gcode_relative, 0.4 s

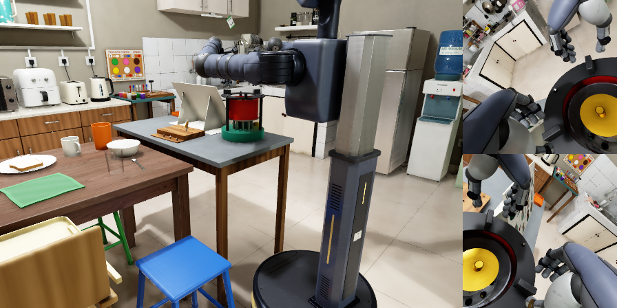R 582 -147 1084, 0 0 -100, 100 -1 0, 38, tips 15 21 124, 21 74 125, 4 73 125, -12 74 122, -27 75 109. L 665 -3 1083, 0 0 -100, -50 87 0, 38, tips 15 -20 124, 21 -74 125, 4 -73 125, -12 -73 122, -27 -74 109. Base. Camera -681 945 1248, 77 -56 -32, -59 -81 0

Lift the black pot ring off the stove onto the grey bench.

T1 G91 G1 X-0.5 Y-0.2 Z-30.0 A0.0 B0.0 C0.0 S27.8
T1 M100 (thumb) -0.5 2.1 0.0
T1 M100 (index) 0.0 -3.7 0.0
T1 M100 (middle) 0.0 -3.7 0.0
T1 M100 (ring) 0.0 -5.9 0.0
T1 M100 (little) -0.1 -5.7 0.0
T2 G91 G1 X-0.8 Y0.0 Z-30.4 A0.0 B0.0 C0.0 S27.4
T2 M100 (thumb) 0.1 -3.2 0.0
T2 M100 (index) 0.0 3.7 0.0
T2 M100 (middle) 0.0 4.7 0.0
T2 M100 (ring) 0.0 5.9 0.0
T2 M100 (little) -0.1 5.5 0.0
